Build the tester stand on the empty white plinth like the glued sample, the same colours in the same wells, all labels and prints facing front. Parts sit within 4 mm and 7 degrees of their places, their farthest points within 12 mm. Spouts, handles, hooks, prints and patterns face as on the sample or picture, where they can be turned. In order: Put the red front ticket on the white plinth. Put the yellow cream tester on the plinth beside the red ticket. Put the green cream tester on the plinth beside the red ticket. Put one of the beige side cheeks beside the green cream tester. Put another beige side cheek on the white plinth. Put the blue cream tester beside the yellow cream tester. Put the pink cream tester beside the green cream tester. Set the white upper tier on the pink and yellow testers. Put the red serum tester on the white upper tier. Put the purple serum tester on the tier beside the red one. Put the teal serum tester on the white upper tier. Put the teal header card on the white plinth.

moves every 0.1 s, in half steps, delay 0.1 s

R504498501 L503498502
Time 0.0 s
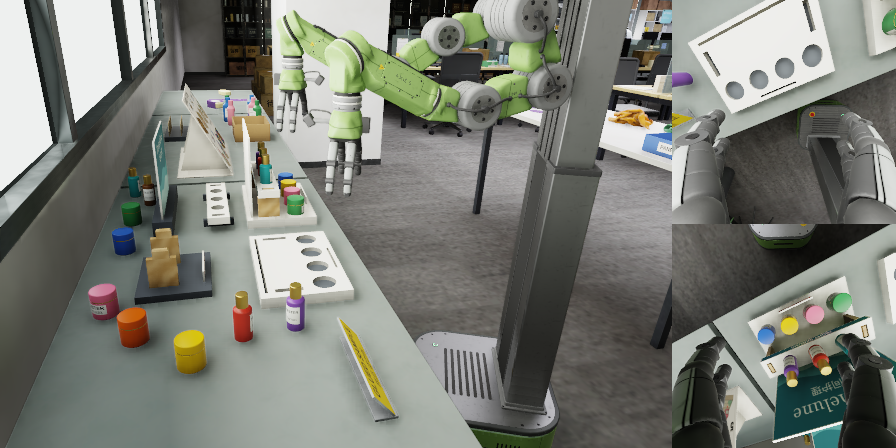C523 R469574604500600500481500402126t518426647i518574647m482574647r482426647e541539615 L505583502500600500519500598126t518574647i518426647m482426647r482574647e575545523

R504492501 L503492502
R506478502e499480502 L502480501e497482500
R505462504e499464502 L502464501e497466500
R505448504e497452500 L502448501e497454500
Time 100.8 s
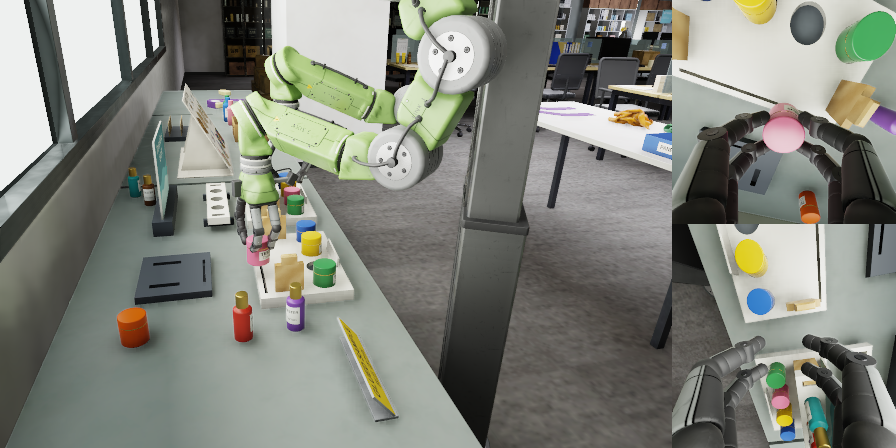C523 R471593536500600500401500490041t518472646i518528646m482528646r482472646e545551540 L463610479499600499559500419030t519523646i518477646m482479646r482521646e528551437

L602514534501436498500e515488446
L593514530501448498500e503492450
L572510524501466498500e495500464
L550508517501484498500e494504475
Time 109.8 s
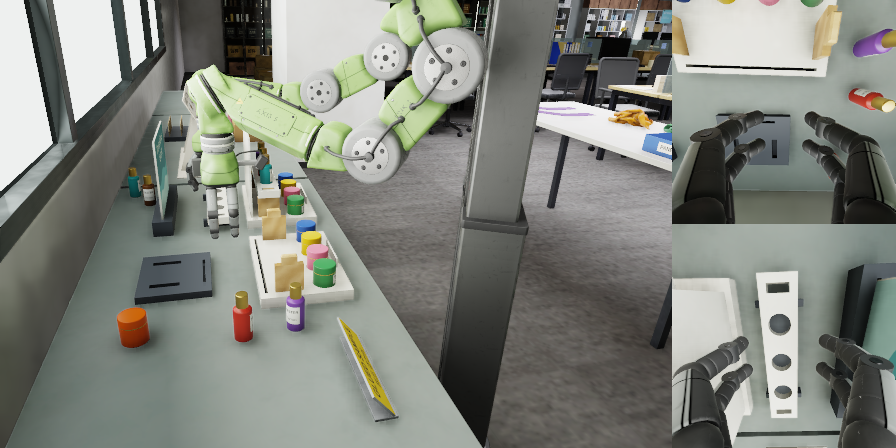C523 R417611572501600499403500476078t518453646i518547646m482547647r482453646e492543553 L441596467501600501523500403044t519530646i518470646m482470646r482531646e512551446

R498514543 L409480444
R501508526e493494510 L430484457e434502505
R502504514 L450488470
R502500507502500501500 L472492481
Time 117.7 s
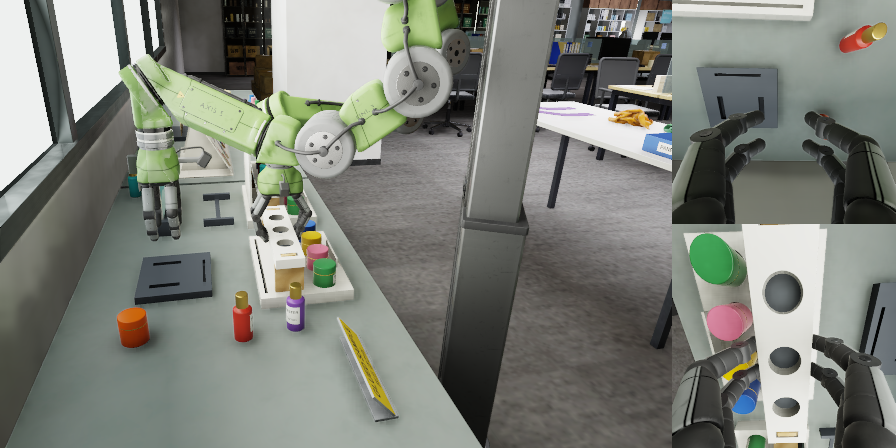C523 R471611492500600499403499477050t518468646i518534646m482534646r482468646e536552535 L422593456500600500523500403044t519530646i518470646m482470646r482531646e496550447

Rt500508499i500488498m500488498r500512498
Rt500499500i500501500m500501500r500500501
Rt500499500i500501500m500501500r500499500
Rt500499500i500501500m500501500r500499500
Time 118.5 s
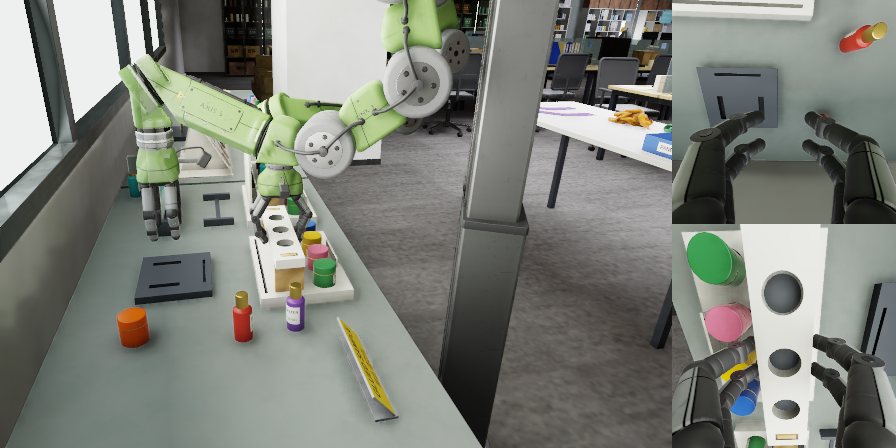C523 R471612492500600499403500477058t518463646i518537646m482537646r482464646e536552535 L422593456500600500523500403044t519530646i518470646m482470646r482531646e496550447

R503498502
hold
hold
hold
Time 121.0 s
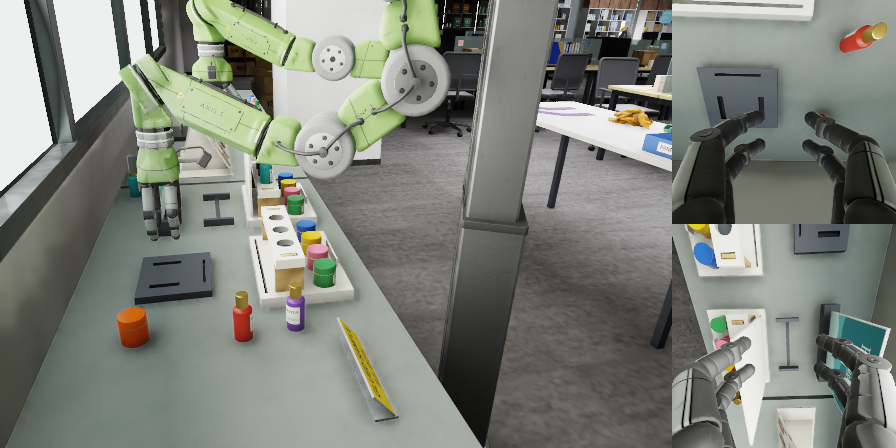C523 R424562556500600499403500477072t518456646i518544646m482544646r482456646e497523546 L422593456500600500523500403044t519530646i518470646m482470646r482531646e496550447

R490484523503500502500
R495490514
R498494506
R500496503500500500500
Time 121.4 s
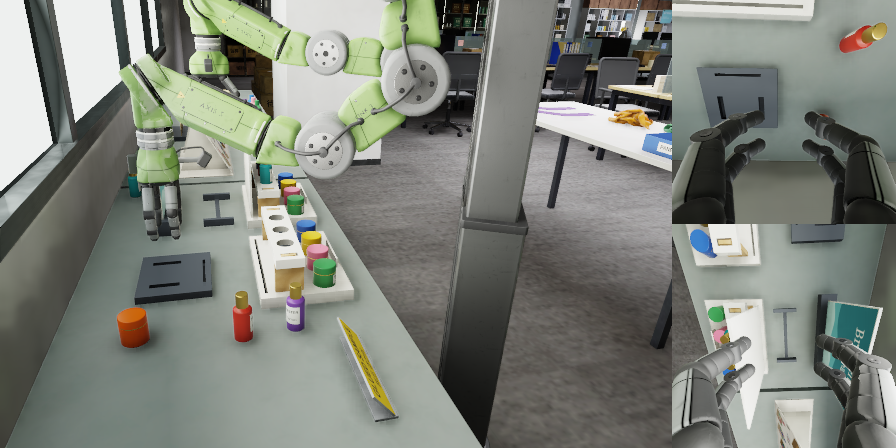C523 R422560559500600500403500477072t518456646i518544646m482544646r482456646e496522547 L422593456500600500523500403044t519530646i518470646m482470646r482531646e496550447

hold
hold
hold
B500499502
R503498500 B500495509
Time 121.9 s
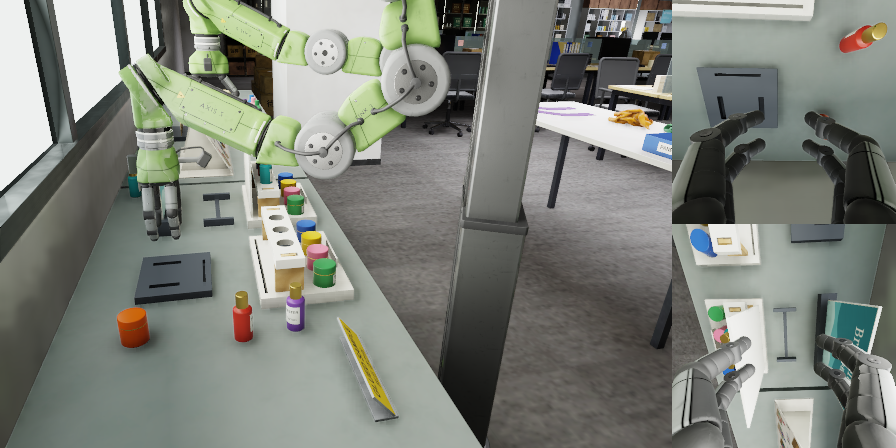C523 R422560559500600500403500477072t518456646i518544646m482544646r482456646e495521548 L422593456500600500523500403044t519530646i518470646m482470646r482531646e496550447

B500489518
B500482528
B500477537
B501472547
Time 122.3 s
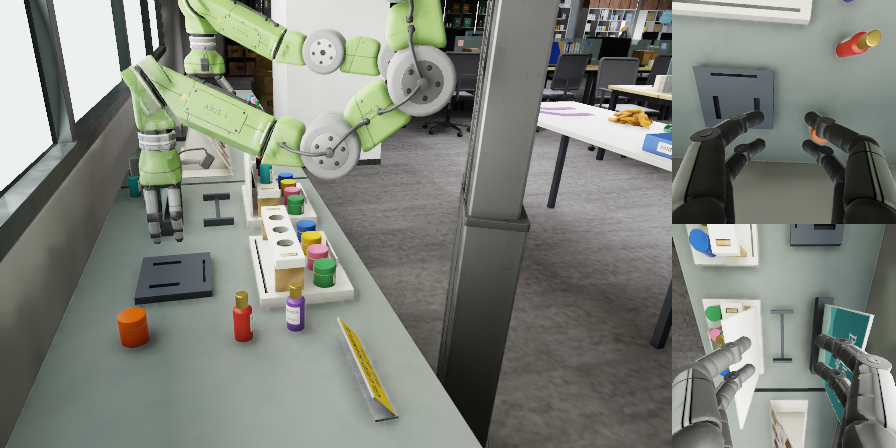C523 R419560556500600500404500471072t518456646i518544646m482544646r482456646e492521550 L426593453500600500529500404044t519530646i518470646m482470646r482531646e501550449

B502467555
B502462562
B502459568
B502456573
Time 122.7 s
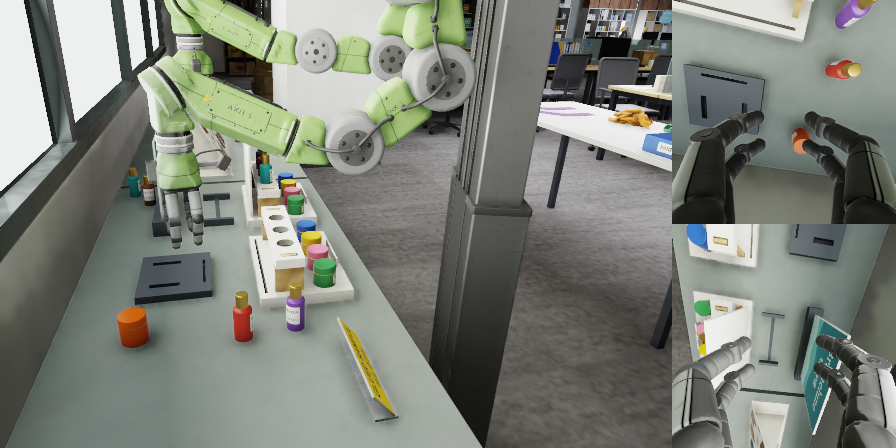C523 R413560549500600500409500458072t518456646i518544646m482544646r482456646e487521553 L434593448500600500542500409044t519530646i518470646m482470646r482531646e508550454

B503454578
B503452581
B503450583
R500500503 B503449584
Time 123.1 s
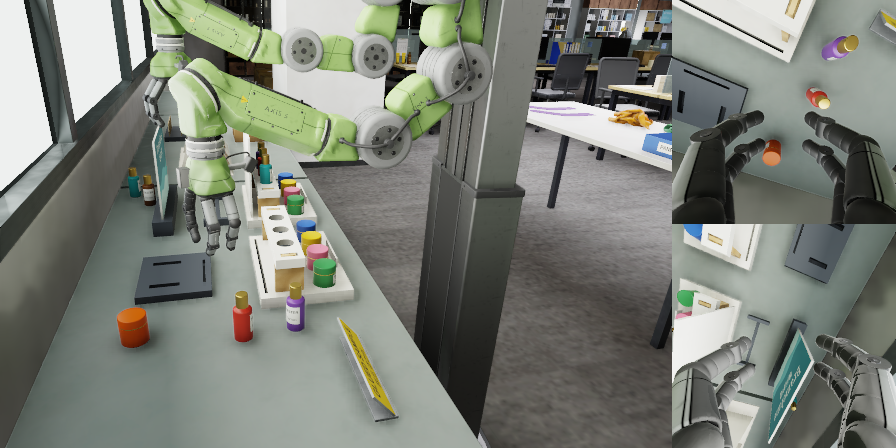C523 R406560536500600500421500439072t518456646i518544646m482544646r482456646e477521556 L449592442500600500562500421044t519530646i518470646m482470646r482531646e520550465

B503449584
B503451582
B503453579
B503455576
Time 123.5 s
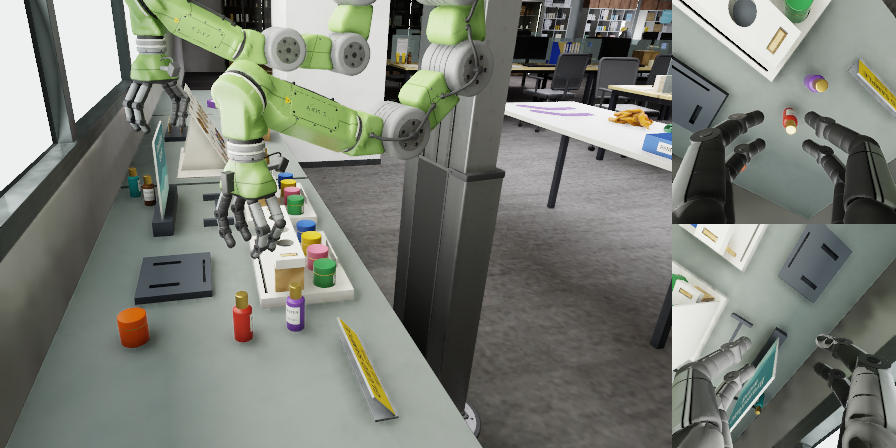C523 R401560522500600500438500421072t518456646i518544646m482544646r482456646e465521557 L465592440500600500579500438044t519530646i518470646m482470646r482531646e529550479

B503457571
B502461565
B501465558
B501470550
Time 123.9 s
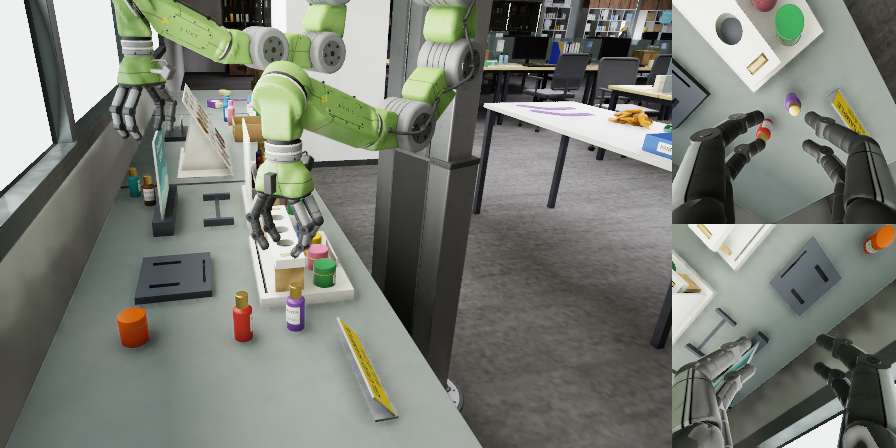C523 R400560507500600500456500410072t518456646i518544646m482544646r482456646e455521556 L480593442500600500590500456044t519530646i518470646m482470646r482531646e534550493

B501475542
B501480533
B500486523
B500492513
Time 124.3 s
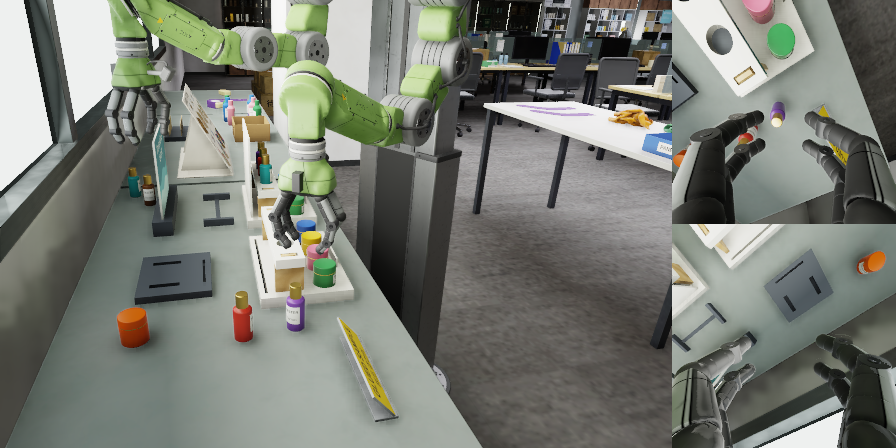C523 R400560498500600500469500405072t518456646i518544646m482544646r482456646e449521554 L489592444500600500595500469044t519530646i518470646m482470646r482531646e535550503

hold
hold
hold
hold
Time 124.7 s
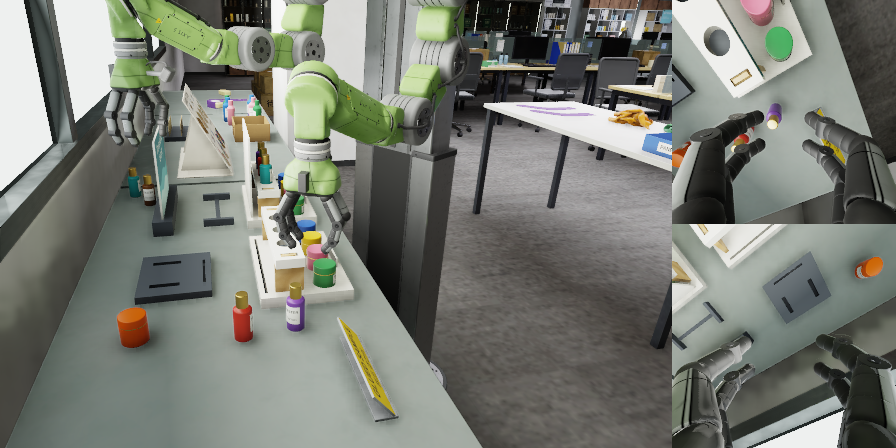C523 R401560497500600500470500405072t518456646i518544646m482544646r482456646e448521554 L490592444500600500596500470044t519530646i518470646m482470646r482531646e536550503

hold
hold
L485502496t500497500i500504500m500504500r500496500
L467506488500496500500t500496500
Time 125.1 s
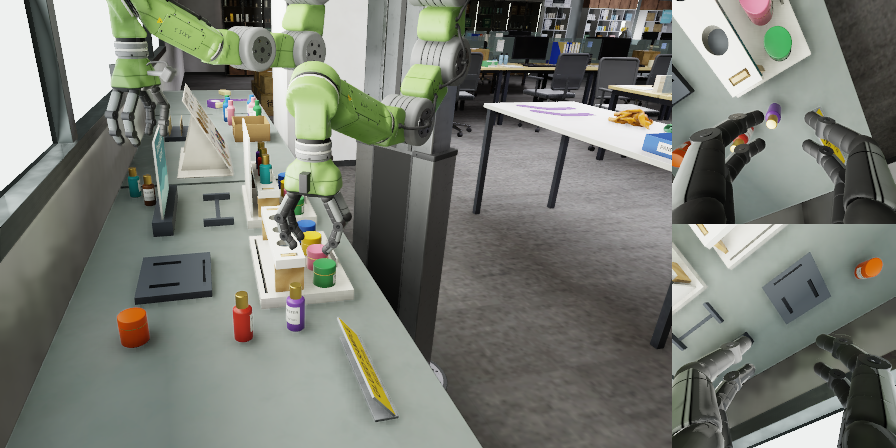C523 R401560497500600500470500405072t518456646i518544646m482544646r482456646e448521554 L490593444500600500596500470044t519530646i518470646m482470646r482531646e535550502

L444510475500492500500i500504500m500504500r500495500
L426516465500486500500t500496500i500504500m500503500r500496500
L416522462500482500500t500498500i500505499m500505499r500495499
L416528462499482502500i500501500m500501500r500499500
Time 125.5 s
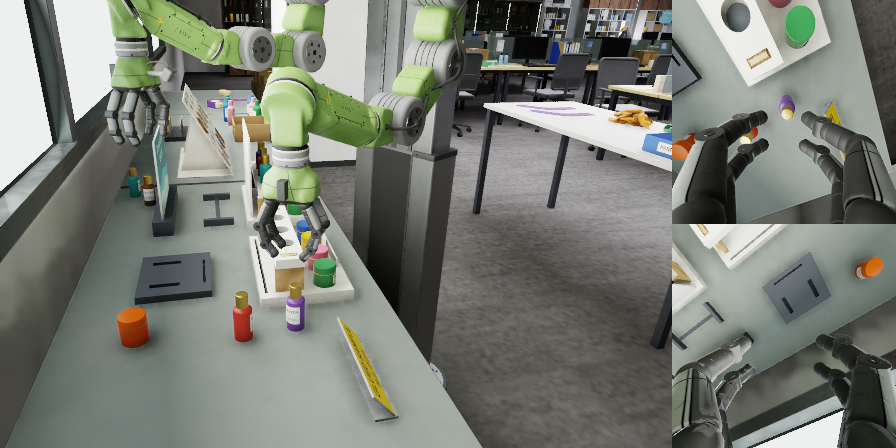C523 R401560497500600500470500405072t518456646i518544646m482544646r482456646e448521554 L479595439501600501597499476036t519526646i518474646m482474646r482526646e528549496

L427532467498484503500t500499500i500502500m500503500r500497500
L441536475498486503500t500495499i500507498m500507498r500493498
L464532485t499500500i500501500m500501500r500499500
L480524493499496502500t500501501i500498501m500497501r500502501
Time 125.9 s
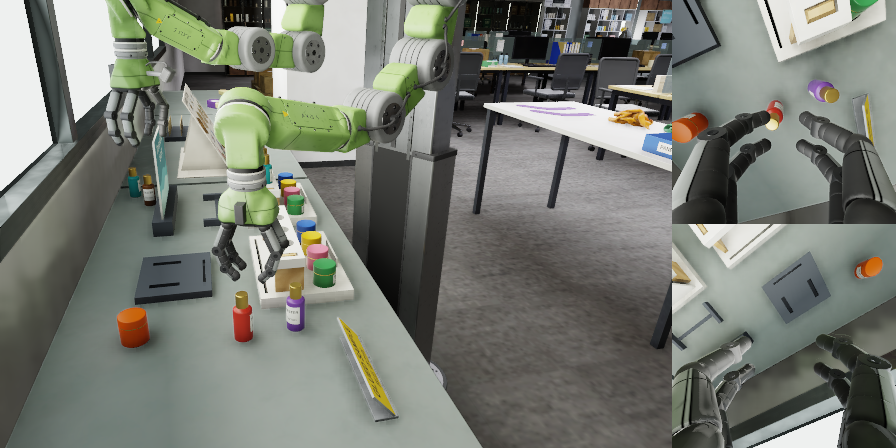C523 R401560497500600500470500405072t518456646i518544646m482544646r482456646e449521554 L463602432501600501599500487029t519523646i518478646m482479646r482522646e517545487

L492516497t500502501
L496510499
L500508500m500499500
Lr500501500
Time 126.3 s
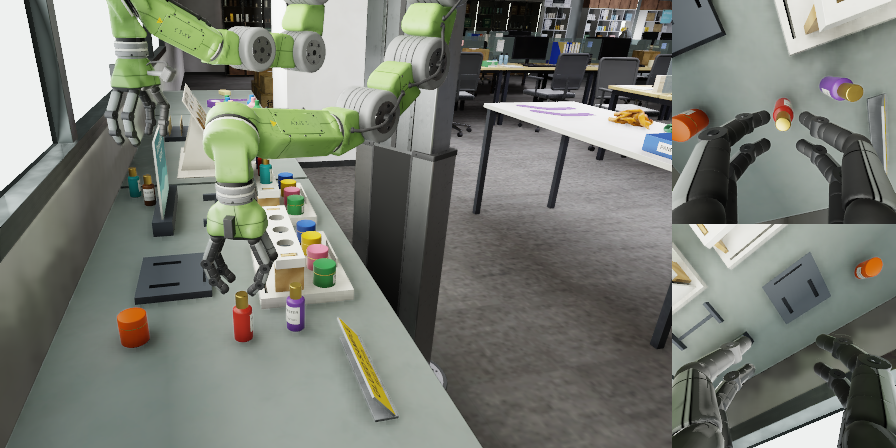C523 R401560497500600500470500405072t518456646i518544646m482544646r482456646e449521554 L460606430500600501599500489031t519524647i518477647m482476647r482523647e515544485

L500502503
hold
hold
hold
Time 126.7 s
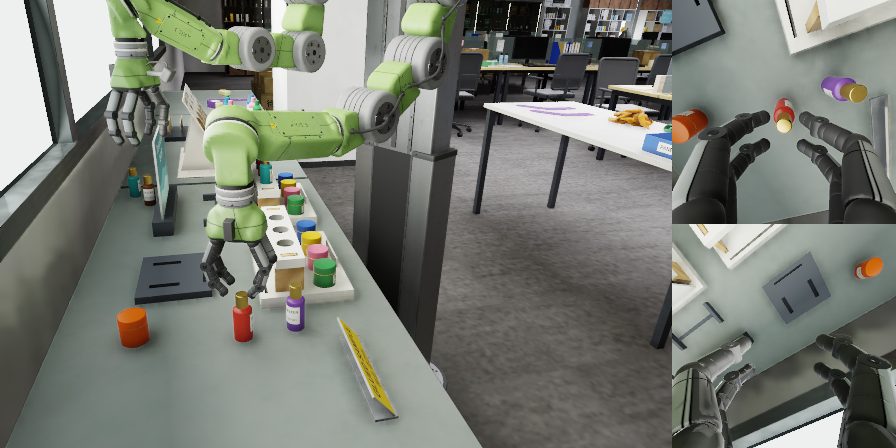C523 R401560497500600500470500405072t518456646i518544646m482544646r482456646e448521554 L460607430500600501599500489032t519524647i518476647m482476646r482524647e515545485

L502514501500502500500
L500534503
L500554503498502499500
L500564503497502500500
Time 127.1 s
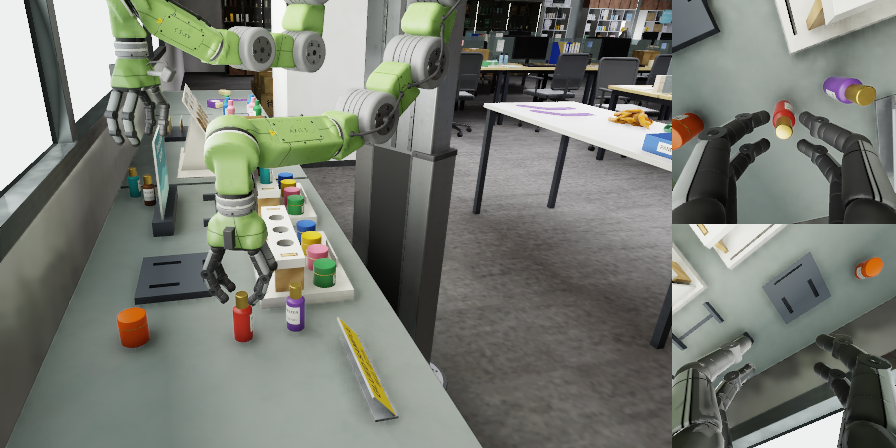C523 R401560497500600500470500405072t518456646i518544646m482544646r482456646e449521554 L460612431500600501599500488032t519524647i518476647m482476646r482524647e514545485

L502562504
L502550501t500497500i500503500m500502500r500497500
L502534501t500495500i500505500m500505500r500495500
L502520501t500495500i500505500r500495500
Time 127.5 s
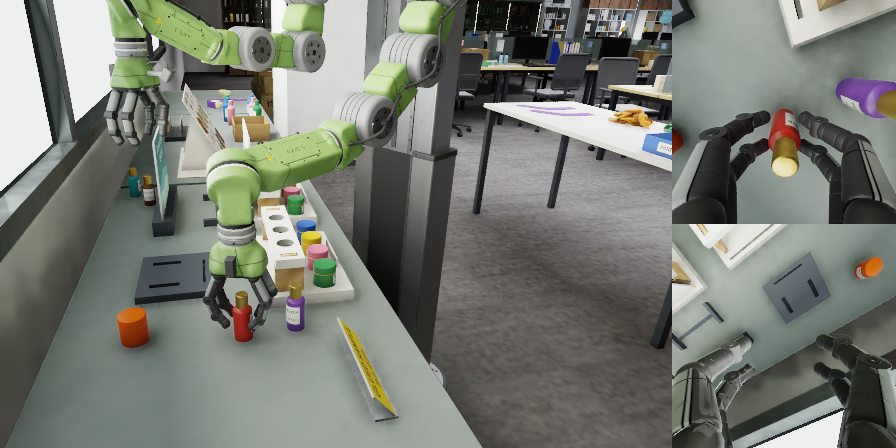C523 R401560497500600500470500405072t518456646i518544646m482544646r482456646e449521554 L460625430500600500599500487027t519521647i518479647m482478646r482522647e513547485

Lt500495500i500505500m500505500r500495500
L500500503t500495500i500505500m500505500r500495500
Lt500495500i500505500m500505500r500495500
Lt500495500i500505500m500505500r500495500
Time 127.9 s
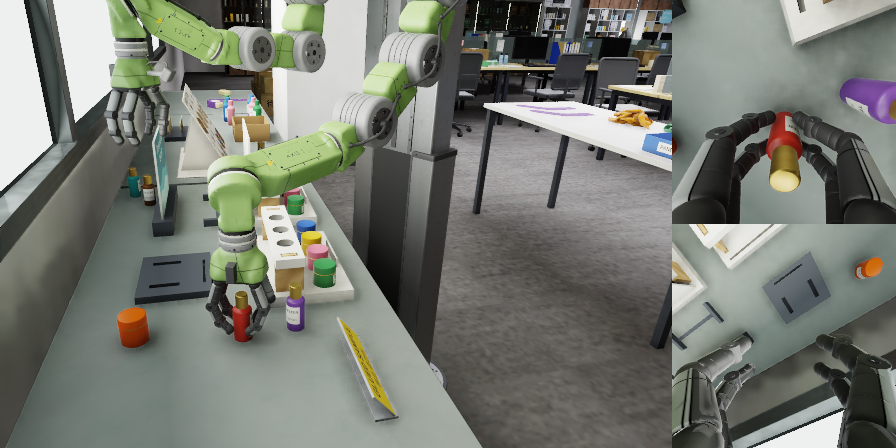C523 R401560497500600500470500405072t518456646i518544646m482544646r482456646e449521554 L460627431500600500599500487016t519516647i518484647m482483646r482517647e513547485

L502498501t500495500i500505500m500505500r500495500
Lt500499499i500502499m500502499r500498499
L502496501t500496498i500507497m500506497r500493497
L502482501t500494496i500511495m500510495r500489495
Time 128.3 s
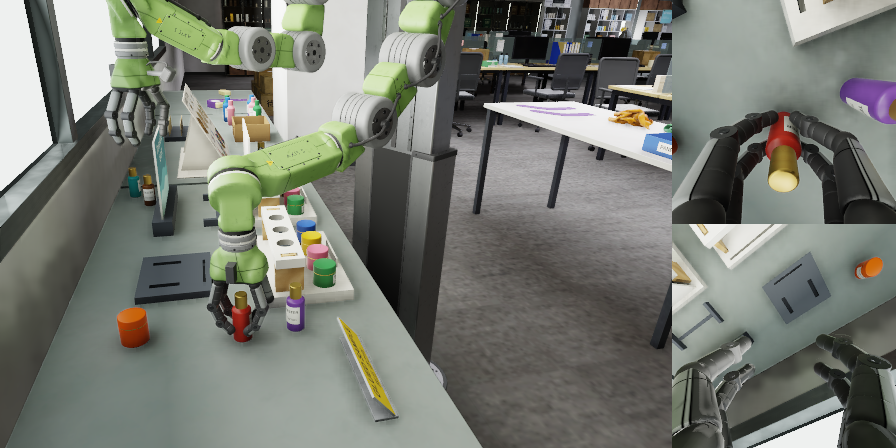C523 R401560497500600500470500405072t518456646i518544646m482544646r482456646e448521554 L460627431500600500599500487011t519513646i518486647m482485646r482514647e513547485

L502460504t500493497i500510496m500510496r500490496
L502434517500502500500t500494498
L505414534i500508497
L508412559500506500500
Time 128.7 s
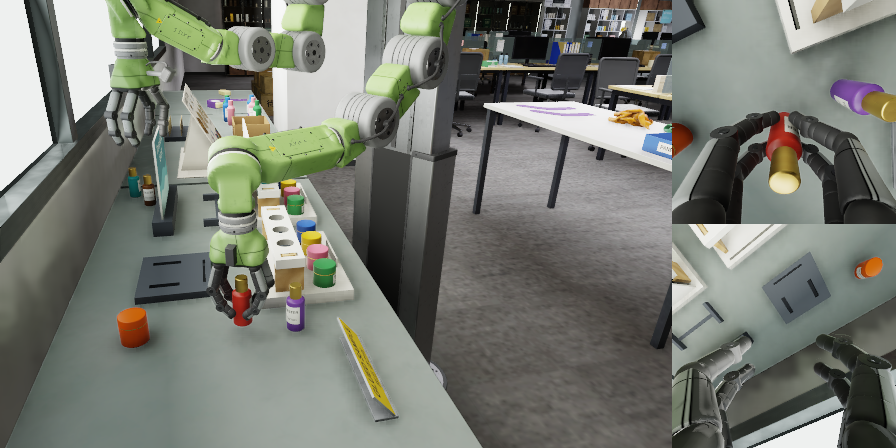C523 R401560497500600500470500405072t518456646i518544646m482544646r482456646e449521554 L460617433500600500599500486009t519512646i518487646m482486646r482513646e515547487

L513422580501508498500e525512546
L513440595501510498500
L513450602501510498500
L517460608501510498500
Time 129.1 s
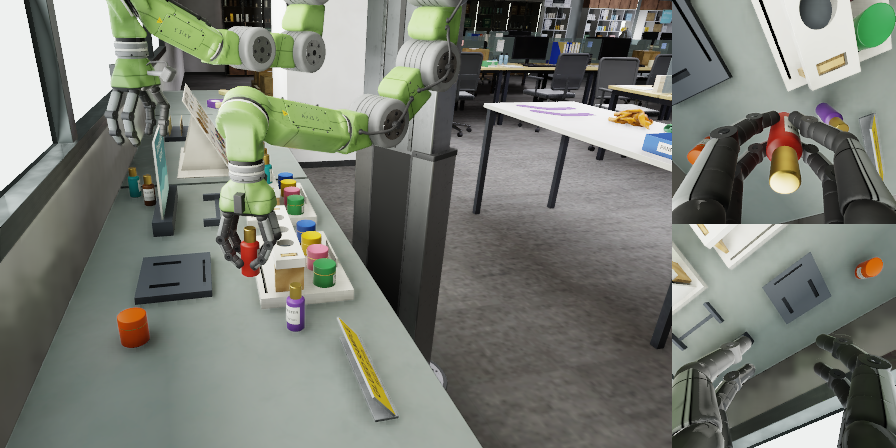C523 R401560497500600500470500405072t518456646i518544646m482544646r482456646e448521554 L462602449500600499598500481009t519512646i518487646m482486646r482513646e521550497

L518466609503512500500
L520476613503512500500
L522484614503512500500
L524498608504510498500
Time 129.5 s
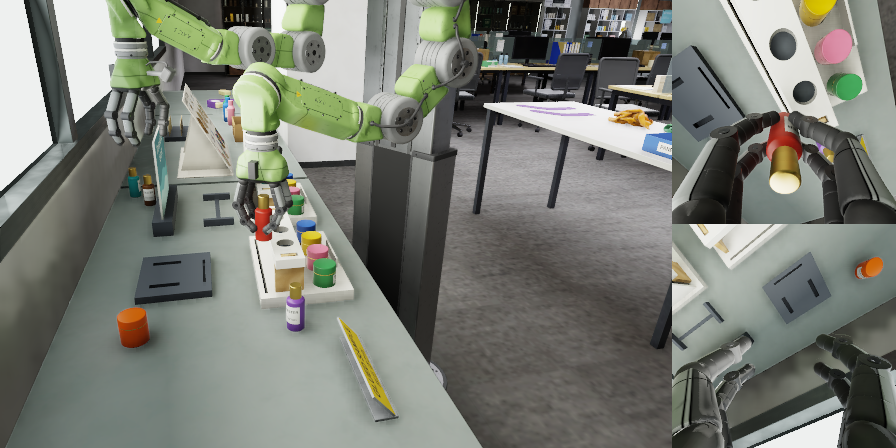C523 R401560497500600500470500405072t518456646i518544646m482544646r482456646e448521554 L466595475499600499596500472009t519512646i518487646m482486646r482513646e533551512

L525510596504508498500
L519514574
L514512551501502498500
L510510530
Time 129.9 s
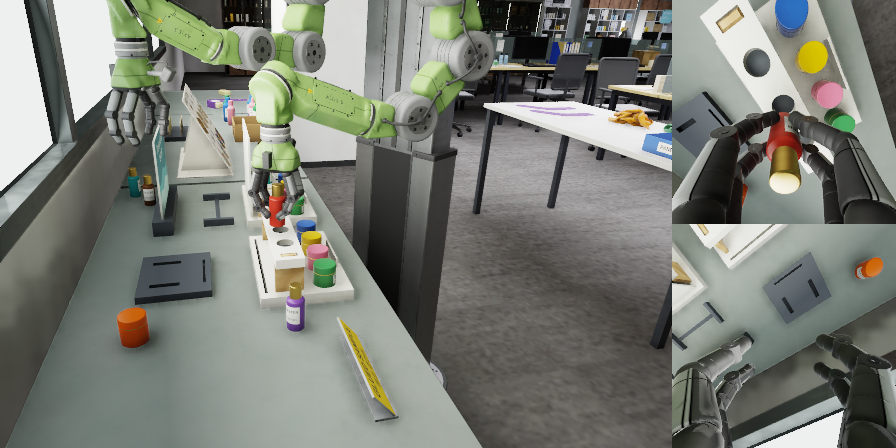C523 R401560497500600500470500405072t518456646i518544646m482544646r482456646e448521554 L470597491500600499595500468009t519512646i518487646m482486646r482513646e541551517

L505508516
L502506507502500501500
L502504504
Lm500508498
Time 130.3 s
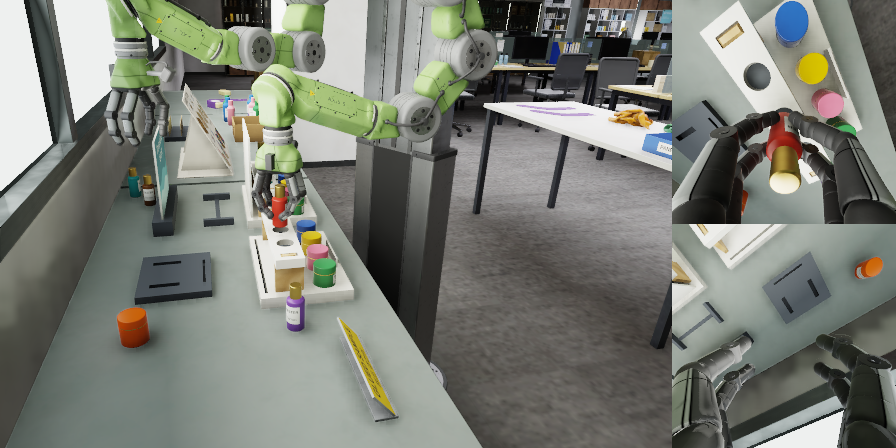C523 R401560497500600500470500405072t518456646i518544646m482544646r482456646e448521554 L471599492500600500595500468009t519512646i518487646m482486646r482513646e542552518

L502500501
hold
hold
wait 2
L503498500
